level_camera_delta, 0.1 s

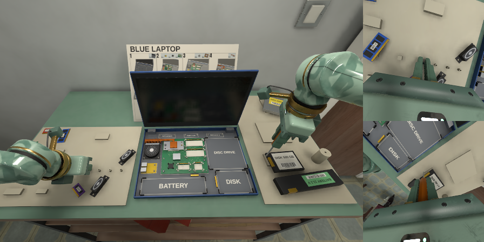R 272 370 266, 0 100 0, 34 0 94, 17. L -307 477 237, 0 91 41, 100 0 1, 6. Base. Head -1 47. Camera 508, 0 73 68, 100 0 0

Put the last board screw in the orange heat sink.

R500500500500500500498 L500498500500500500499 B500500500 E499500
